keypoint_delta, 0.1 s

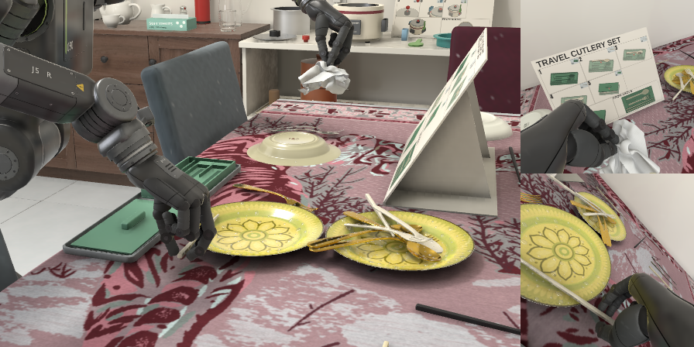R -114 415 902, -2 100 -6, 97 0 -22, 14, tips 15 33 124, 24 61 126, 6 62 125, -10 40 66, -22 39 60. L 143 243 1451, -14 91 -40, -94 0 33, 0, tips 15 -41 125, 24 -50 126, 3 -46 125, -10 -43 56, -22 -42 51. Base. Camera 1197, 0 32 95, 100 1 0

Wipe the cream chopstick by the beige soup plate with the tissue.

R500500500507500498493500502t500504500i500495500m500495500r500500500l500500500 L500500500t502480492i497509497m502507496r500500500l501500499 B500500500
